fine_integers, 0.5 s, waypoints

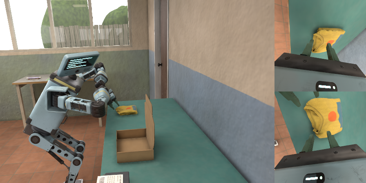R 489 -61 84, 53 29 -80, 84 -3 54, 44. L 480 54 81, 56 -21 -80, 83 13 54, 44. Base. Camera 456 -1785 693, 13 95 -27, 99 -14 -3
48945,-6053,8449,19257,20451,8935,4412,47956,5367,8150,17256,18477,3176,4428,0,0,0

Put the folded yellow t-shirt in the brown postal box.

51823,-6762,9461,21124,22470,5450,4812,50779,5865,9247,19078,20393,469,4828,2,0,0
